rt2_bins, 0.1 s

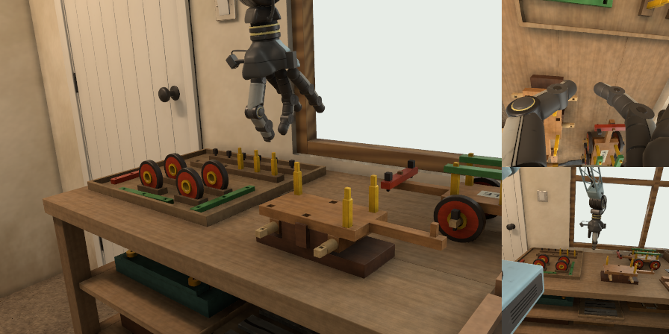R 754 -181 1008, 9 2 -100, 98 18 9, 25, tips 0 -25 176, 30 124 157, 0 23 178, -30 125 157. Camera 123 -890 1181, 60 76 -26, 77 -63 -6

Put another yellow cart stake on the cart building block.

0 137 148 125 128 128 128 214 128 128 128 128 128 128 128 128 128 128 128 128
